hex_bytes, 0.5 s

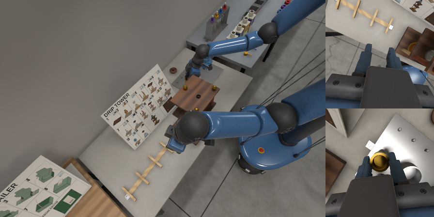R 50 890 714, -35 94 -4, -10 0 99, 37. L -42 625 214, -31 94 14, 40 0 92, 33. Base. Camera 988, -11 86 49, 99 12 0

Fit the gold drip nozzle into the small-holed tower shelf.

9C776C32E800800800ACD800800800800800800A6E800800800
